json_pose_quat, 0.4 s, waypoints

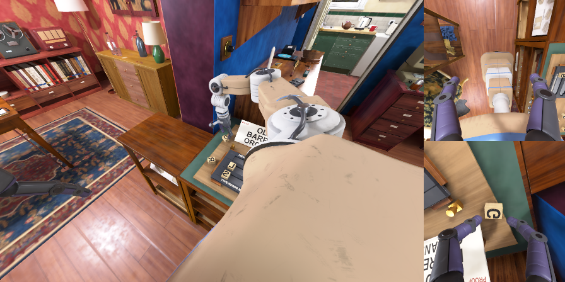R 312 -631 57, -10 -19 -98, 88 -47 0, 45, tips 0 -31 146, 0 31 146. L 346 30 339, 0 0 -100, 0 -100 0, 126, tips 0 75 146, 0 -74 147. Base. Head -58 45. Camera 62 -73 611, 37 -60 -71, -85 -53 0
{"right": {"position": [0.312, -0.631, 0.057], "rotation": [0.057, 0.853, 0.511, -0.091], "gripper": 0.045, "thumb": [0.000, -0.031, 0.146], "index": [0.000, 0.031, 0.146]}, "left": {"position": [0.346, 0.030, 0.339], "rotation": [0.001, -1.000, 0.000, 0.001], "gripper": 0.126, "thumb": [0.000, 0.075, 0.146], "index": [0.000, -0.074, 0.147]}, "base": [0.000, 0.000, 0.000], "head": [-1.013, 0.787]}

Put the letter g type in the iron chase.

{"right": {"position": [0.311, -0.628, 0.045], "rotation": [0.056, 0.851, 0.515, -0.091], "gripper": 0.038, "thumb": [0.000, -0.027, 0.145], "index": [0.000, 0.026, 0.145]}, "left": {"rotation": [0.001, -1.000, 0.000, 0.002]}}
